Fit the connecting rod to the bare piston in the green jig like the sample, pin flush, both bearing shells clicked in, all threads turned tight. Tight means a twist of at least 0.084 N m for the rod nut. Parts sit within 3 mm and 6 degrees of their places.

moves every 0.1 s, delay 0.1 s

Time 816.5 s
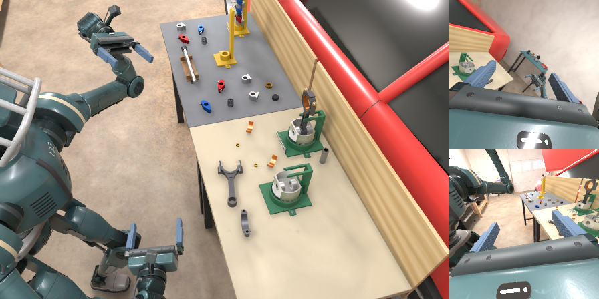C550 R461724375495507600599488506110e404765313 L442664465570507429435463433110e417732524

hold
R500498500 L500498500
R500491500e500492500 L500492500e500492500
R500483500e500483500 L500484500e500484500
R500478500e500479500 L499478500e499478501
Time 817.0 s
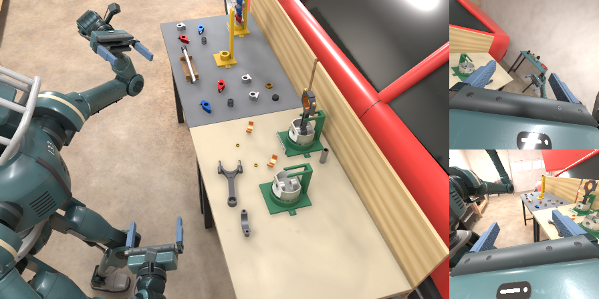C550 R461720375495507600599488506110e404761313 L442660465570507429435463433110e417728524

R500476500e502478500 L500475500e498474503
R500477500e501479499 L500476500e499476502
R500480500e500480500 L500480500e500480500
R500481500e499481500 L500481500e501482499
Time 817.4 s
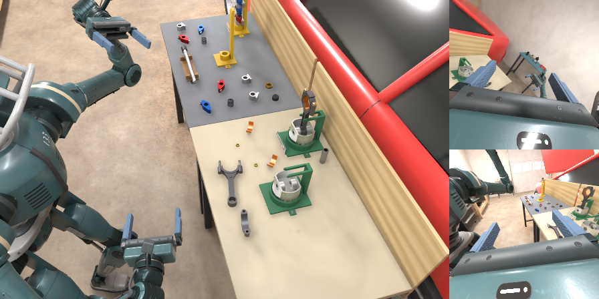C550 R461710375495507600599488506110e404751313 L442650465569507428435463433110e416717525

R500481500e500480500 L500480500e500481500
R500481500e499481500 L500481500e500481500
R500483500e498482500 L500484500e502484498
R500489500e497486501 L500489500e503490496
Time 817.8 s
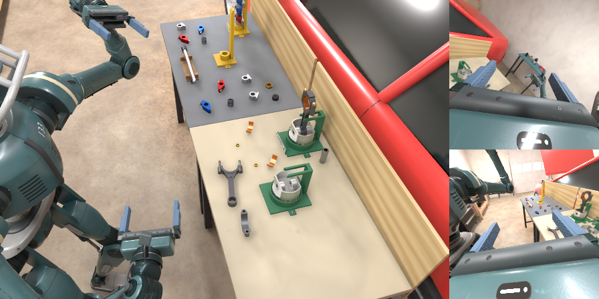C550 R461701375495507600599488506110e404743313 L442642465570507429435463433110e416709524

hold
R500500500
hold
hold
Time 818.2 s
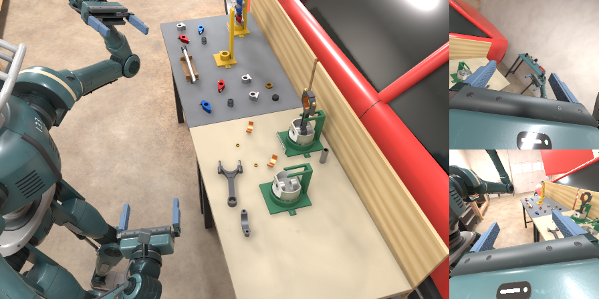C550 R461701375495507600599488506110e403741313 L442641465570507428435463433110e417708524

hold
L500500500 B502501500
B509505501
B520511503
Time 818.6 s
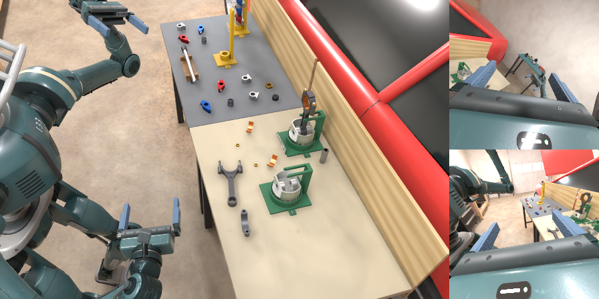C550 R462700375495507600599488506110e405741314 L443640465570507429435464433110e418708524

B531517504
B541523505
B548526505
B552528506
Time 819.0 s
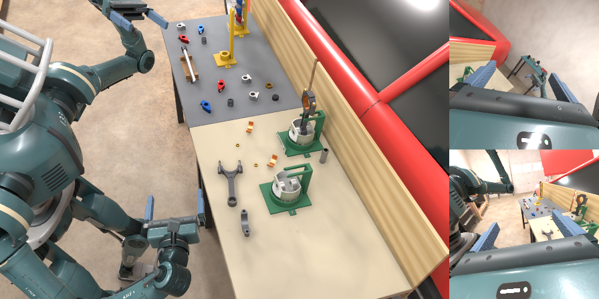C550 R481700384494507600599488507110e425741321 L461641474571507430436463432110e435708532

B553529507
B551529507
B547526506
B540522504
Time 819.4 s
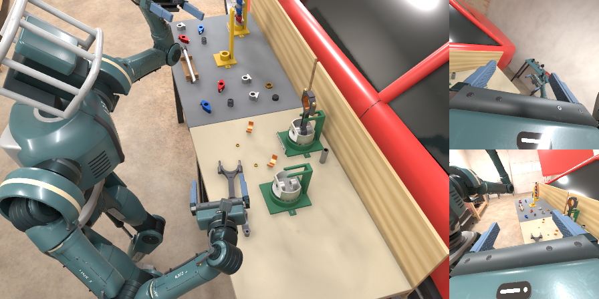C550 R506701396492507599599488509110e451741332 L484641485572507431438463431110e457708543

B531518503
B520512503
B509505502
hold
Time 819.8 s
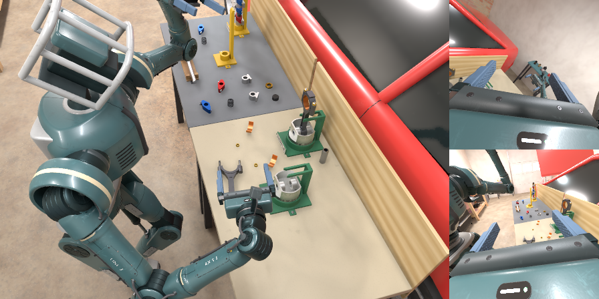C550 R517701401491508599599488510110e462741337 L495641491573507432438463431110e466708548

B500500500
B501501500
B503501500
B504502500
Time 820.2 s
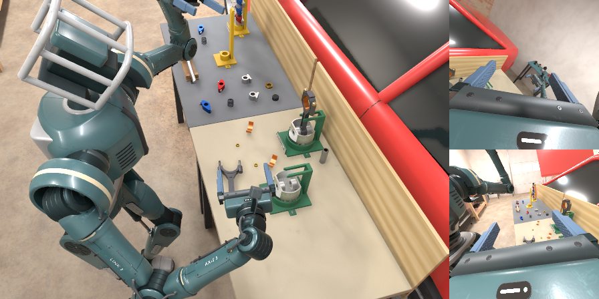C550 R517701401491507599599488510110e462741337 L494641490573507432438463430110e466708548

B505503500
B505503501
B506503501
B506503501
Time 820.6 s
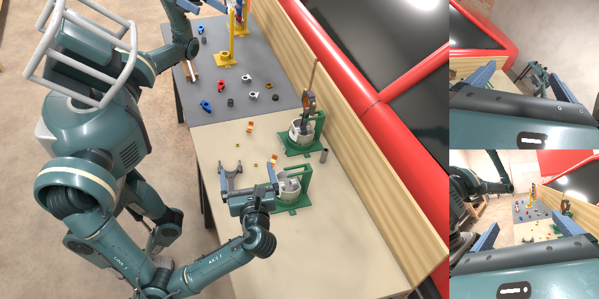C550 R519701402491507599599488510110e465741338 L497641492573507432438463430110e469708549

B507504501
B507504501
B508504501
B508504501
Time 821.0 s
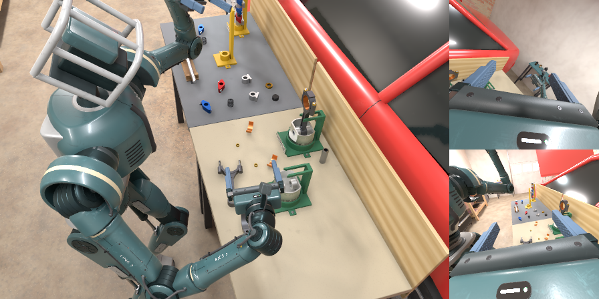C550 R523701404490507599599488510110e469741340 L500641493573507432439463430110e472708551

B509505501
B509505501
B509505501
B509505501
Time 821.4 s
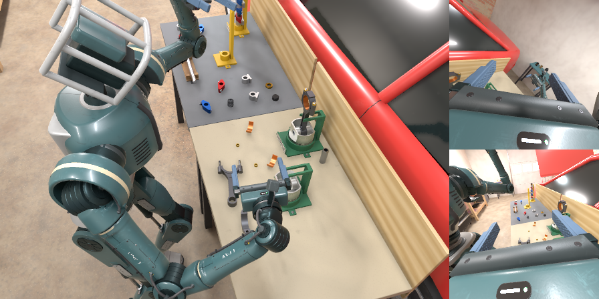C550 R527701406490507599599488511110e473741342 L504641495573507432439463430110e475708553

B509505501
B509505501
B509505501
B509505501
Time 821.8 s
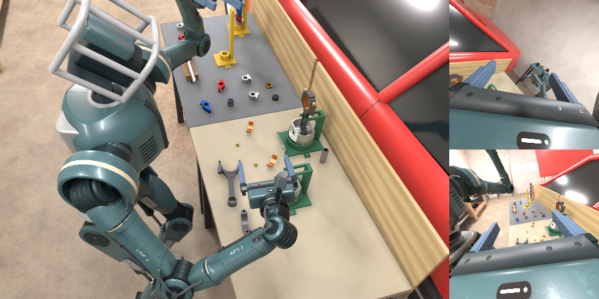C550 R531701408490507599599488511110e476741343 L507641497573507432439463430110e478708554

B509505501
B509505501
B508504501
B508504501
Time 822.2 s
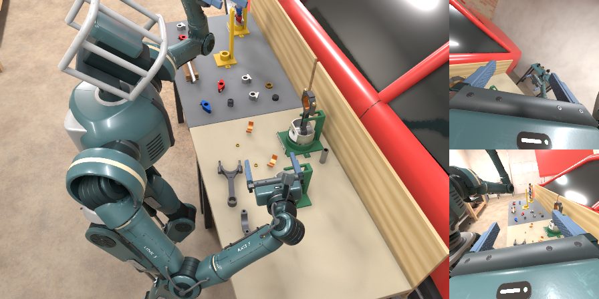C550 R536701411489507599599488511110e482741346 L512641499574507433439463430110e483708556

B507504501
B507504501
B506503501
B506503501
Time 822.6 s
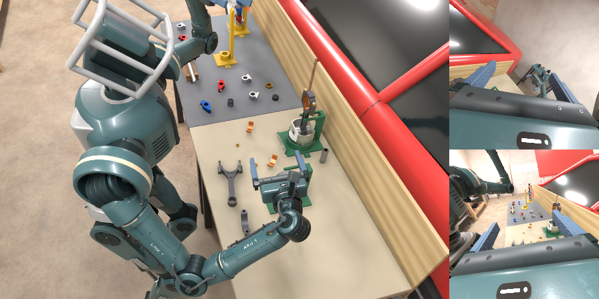C550 R539701412489507599599488512110e485741347 L515641501574507433439463429110e486708558

B505503500
B504503500
B503502500
B503501501
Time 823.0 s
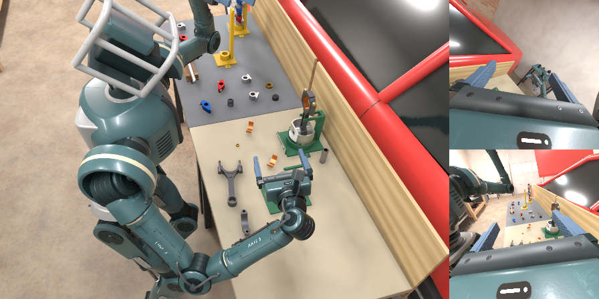C550 R541701413489507599599488512110e487741348 L516641502574507433440463429110e487708559

hold
B501501500
hold
hold
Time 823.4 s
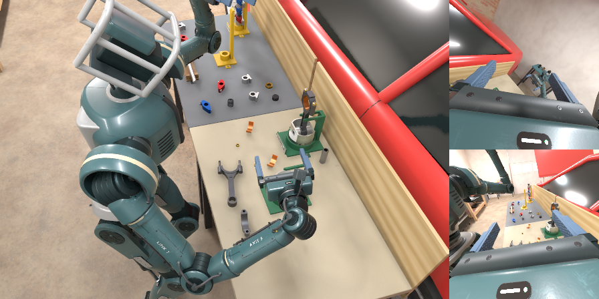C550 R541700414489507599599488512110e488741348 L517641502574507433440463429110e488708559

hold
hold
hold
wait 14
R500503500e500503500 L500503500e500503500
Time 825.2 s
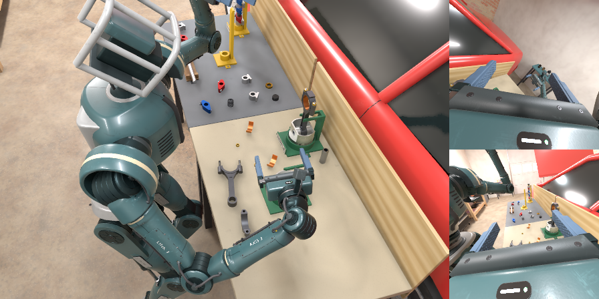C550 R541701414489507599599488512110e488741348 L517641502574507433440463429110e488708559

R500511500e500511500 L500511500e500511500
R500518500e500518500 L500518500e500517500
R500518500e501519500 L500518500e499518501
R500513500e501514500 L500513500e499513501
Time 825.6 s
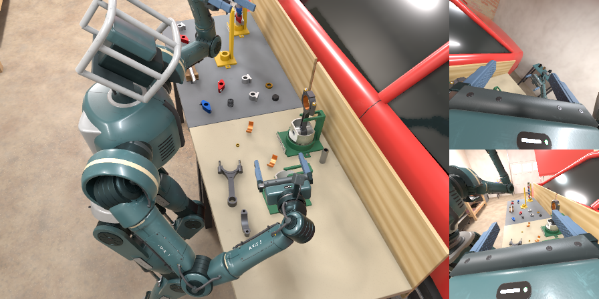C550 R541707414489507599599488512110e488748348 L517647502574507433440463429110e488715559

R500506500 L500506500
hold
hold
hold
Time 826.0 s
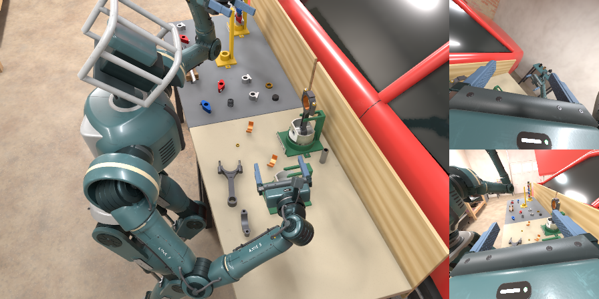C550 R541709414489507599599488512110e488749348 L517649502574507433440463429110e488716559

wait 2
R500499501
R500497504501499500500
R499494509503499500500e503499501
R499492514505498500500e503498501
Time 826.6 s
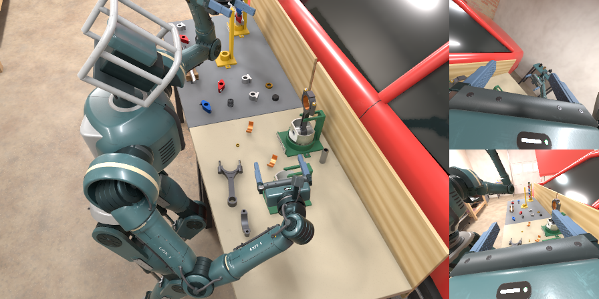C550 R541707416488505599598488513110e489749349 L517649502574507433440463429110e488716559

R498489518506498500500e504497502
R498486522508497500500e506497504
R497484526509497501500e507496505
R497483529509497502500e508495505
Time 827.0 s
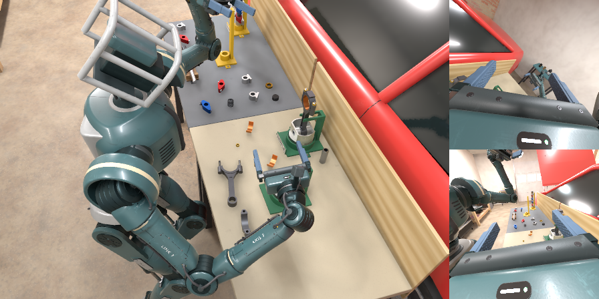C550 R541702424484496599598487515110e491748350 L517649502574507433440463429110e488716559

R496482532510497504500e509494505
R496482535510498505500e509494506
R496483537510498507500e510493507
R497485539510499508500e511492508
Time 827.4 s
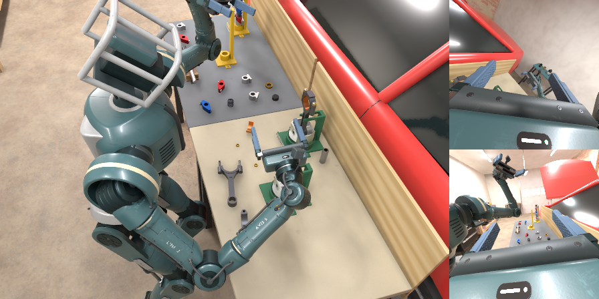C550 R539693441481478596598491518110e496744353 L517649502574507433440463429110e488716559

R498489541508500510500e511492508
R499494543506501512500e511491509
R500501545504502514500e511489509
R502509545502504515500e511488508
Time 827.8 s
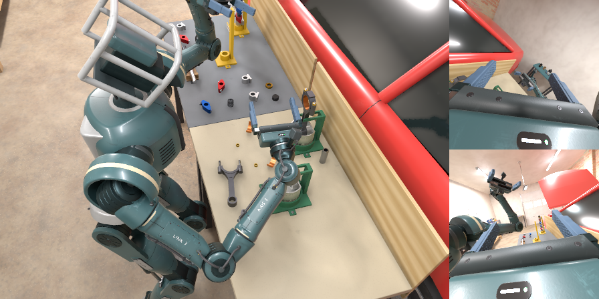C550 R538691460487465593598507516110e501740357 L517649502574507433440463429110e488716559

R504519546498506517500e511488508
R505532546493508517500e512487509
R505544545489510517500e512486509
R506555540485512516500e512484509
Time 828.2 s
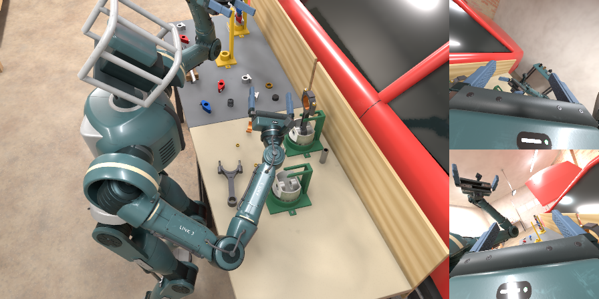C550 R540701478503470595595529506110e505736360 L517649502574507433440463429110e488716559

R508565532481514515500e511483509
R509568523478516512500e512481510
R510554514477515506500e513477510
R510532507478512501500e513475511
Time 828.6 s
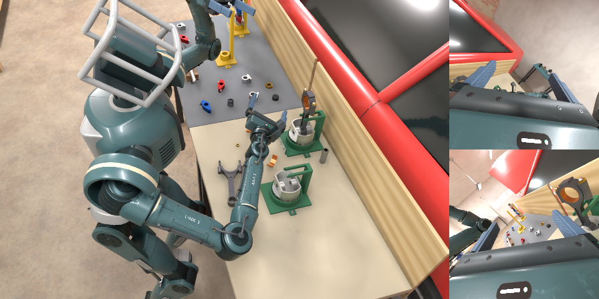C550 R544730492530504595585544471110e511727366 L517649502574507433440463429110e488716560

R507520504479509499500e512474511
R502519501477506499500e510475511
R496522498475503499500e509475512
R490526494473500499500e508475512
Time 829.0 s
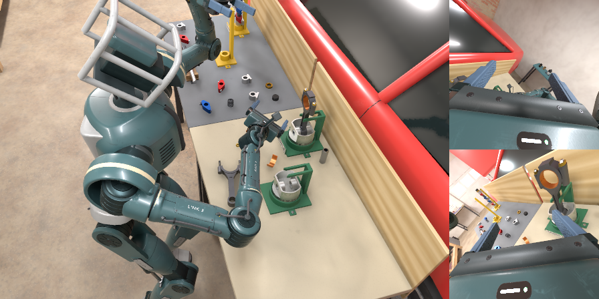C550 R546739492540535585582529450110e516716371 L517649502574507433440463429110e488716560

R486528489471497500500e506477511
R481527485471494501500e505477510
R478527481471492501500e505476511
R476524478472490502500e504477511
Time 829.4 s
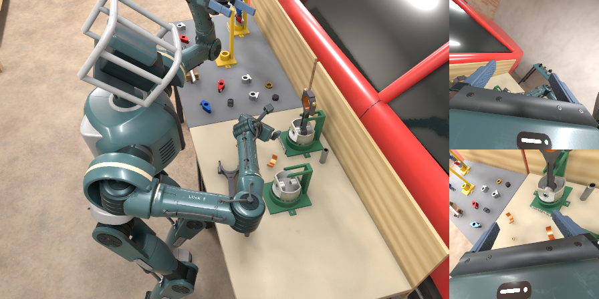C550 R539750487535565568585509448110e518709375 L517649502574507433440463429110e488716559

R474521475473489503500e502480510
R473517474474488504500e501483511
R474514472476487505500e501482508
R475511472478487505500
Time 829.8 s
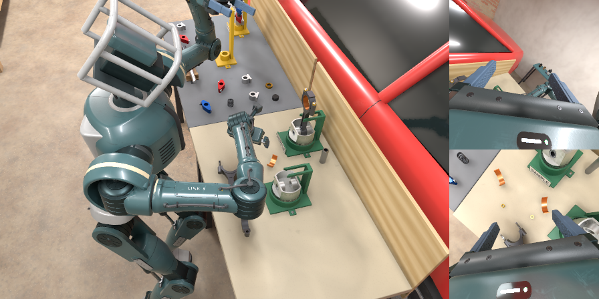C550 R527759476521589541593495463110e519700379 L517649502574507433440463429110e488716559

R477507474480488505500
R479504476482488506500
R481502477485489506500e499487507
R484501480487491505500
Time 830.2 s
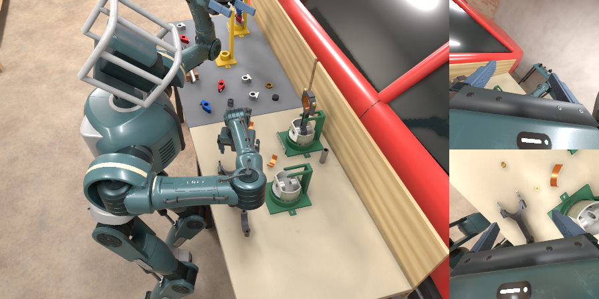C550 R516762464507599514599495485110e519692383 L517649502574507433440463429110e488716560

R487499484489493504500
R490499487492494504500
R493499491494496503500e500496501
R496500495497498502500e500496501
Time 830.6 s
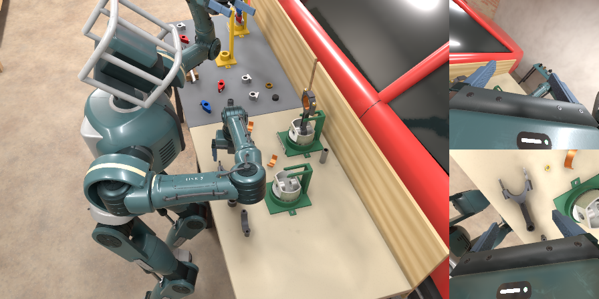C550 R512761458500600501600500494110e518690384 L517649502574507433440463429110e488716560

R498500498
hold
hold
R501510500499500500460
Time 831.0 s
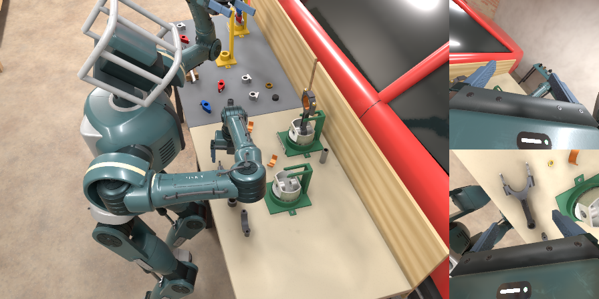C550 R511761457500600500600500495110e518689384 L517649502574507433440463429110e488716559

R501520500499500500460
R500527500500500500460
R500529500501500500460
R500523500501500500460
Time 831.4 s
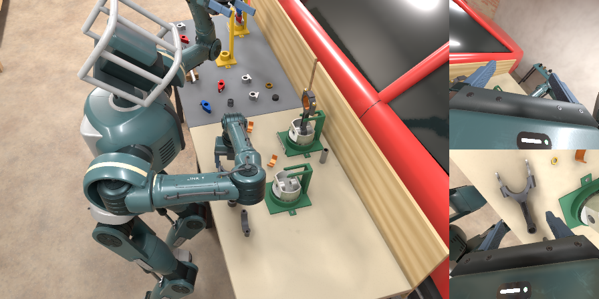C550 R511772457500600500600500495077e519696386 L517649502574507433440463429110e488716559

R500514501
R500507500
R500502500
hold
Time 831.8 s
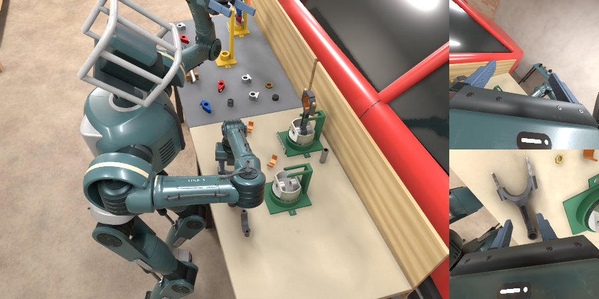C550 R511776457500600500600500495046e519698386 L517649502574507433440463429110e488716559

hold
R500500500
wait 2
R500507501499500499500
R499515502
R499523501e499510506
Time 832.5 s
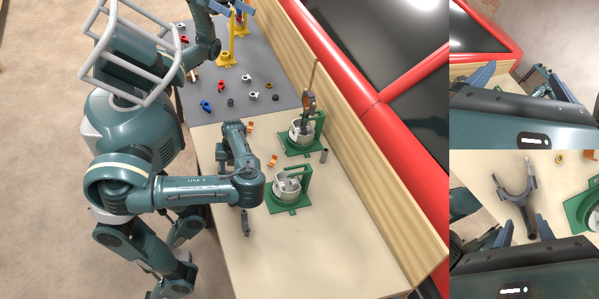C550 R511778458500600499600500495046e518700387 L517649502574507433440463429110e488716559

R500527500e499511505
R500525500
R500521500
R500515500
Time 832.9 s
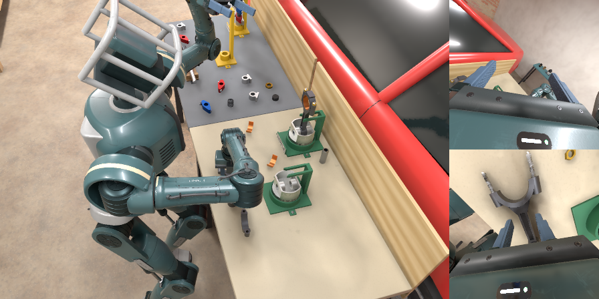C550 R511789458500600499600500495046e518705389 L517649502574507433440463429110e488716560

R501510499500500500460
R500505500500500500460
R500502500500500500460
R500500500500500500464
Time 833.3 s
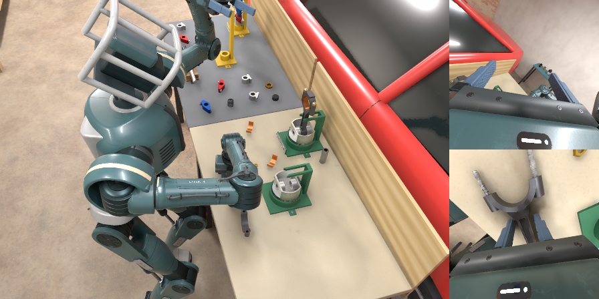C550 R511793458500600499600500496036e518707390 L517649502574507433440463429110e488716560

hold
hold
hold
hold
R503487495500501499500
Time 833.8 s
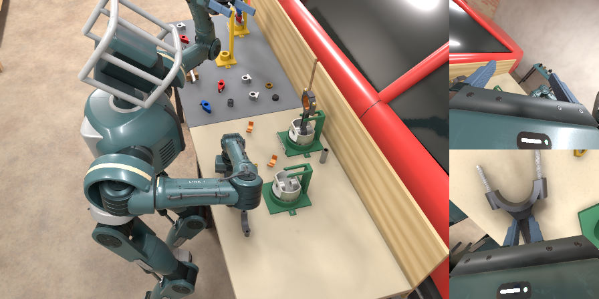C550 R511793458500600499600500496020e518707390 L517649502574507433440463429110e488716560

R506474489501503497500
R511467484504509489500
R515467479507517480500
R516470478510520476500
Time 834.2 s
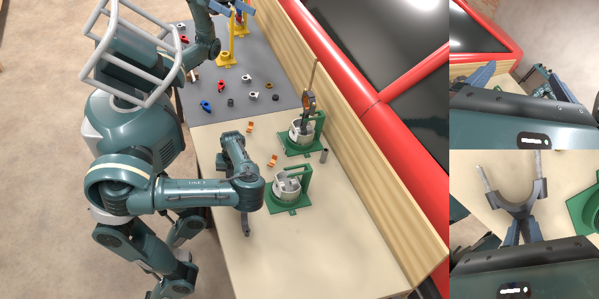C550 R515783452513599503598488485020e519697381 L517649502574507433440463429110e488716560

R516475479513521476500
R516477481515520477500
R517477480517519477500
R517477480519518477500e498509476
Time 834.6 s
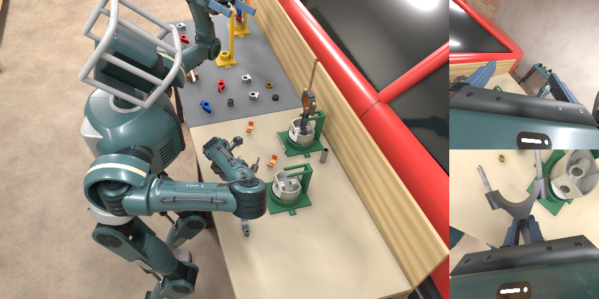C550 R522772443550586512579462452020e518693371 L517649502574507433440463429110e488716560

R517477479521517478500
R517477479522515479500
R517477479524513479500
R516477479525511479500
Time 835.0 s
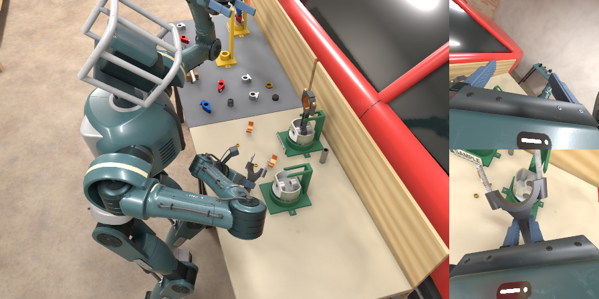C550 R529762433578559520549461422020e516699359 L517649502574507433440463429110e488716559

R516477479526510479500
R517477479527507479500e482529464
R518478479527505480500e473537455
R520481477523503483500e469531457
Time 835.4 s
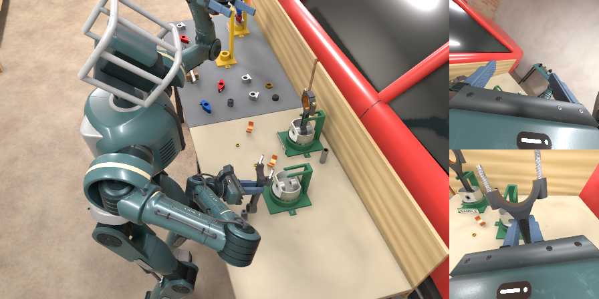C550 R536753423594522525529484405020e508712343 L517649502574507433440463429110e488716560

R521484478517502486500e475515467
R518493488510501492500
R513502499
R507503503
